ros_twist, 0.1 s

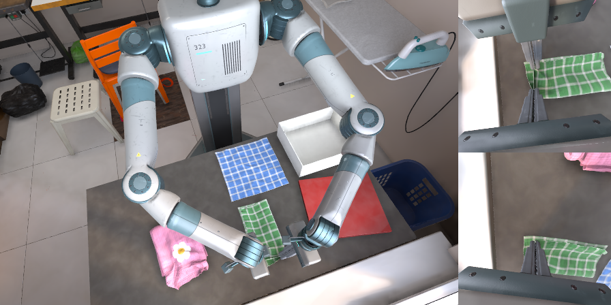R 693 -37 26, -5 19 -98, -100 -3 5, 2. L 703 45 31, -4 -32 -95, -100 -2 5, 2. Base. Camera 865 -131 1048, -53 9 -85, 27 96 -7

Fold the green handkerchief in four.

right_twist: {linear: {x: -0.010, y: 0.003, z: 0.042}, angular: {x: 0.00, y: 0.00, z: 0.00}}
right_gripper: {position: 0.000}
left_twist: {linear: {x: -0.019, y: 0.004, z: 0.053}, angular: {x: 0.00, y: 0.00, z: 0.00}}
left_gripper: {position: 0.001}
cmd_vel: {linear: {x: 0.000, y: 0.000}, angular: {z: 0.00}}
